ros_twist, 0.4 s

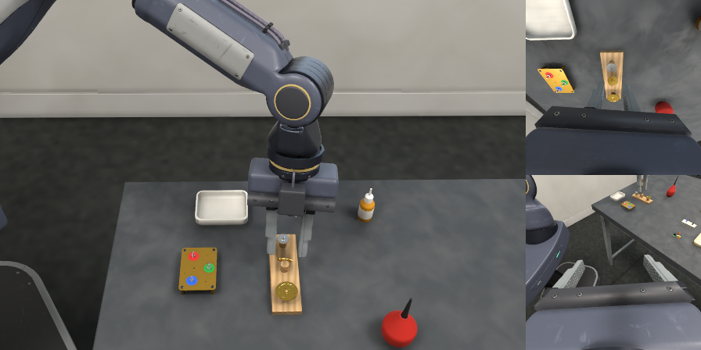R 468 -28 159, -22 80 -55, 96 29 4, 110. L 492 531 51, 22 -19 -96, 65 76 0, 32. Camera 833 235 667, -55 41 -73, 58 82 2

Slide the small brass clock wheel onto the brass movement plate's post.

right_twist: {linear: {x: 0.000, y: 0.000, z: 0.000}, angular: {x: 0.00, y: 0.00, z: 0.00}}
right_gripper: {position: 0.110}
left_twist: {linear: {x: -0.004, y: -0.002, z: -0.001}, angular: {x: 0.00, y: 0.00, z: 0.00}}
left_gripper: {position: 0.032}
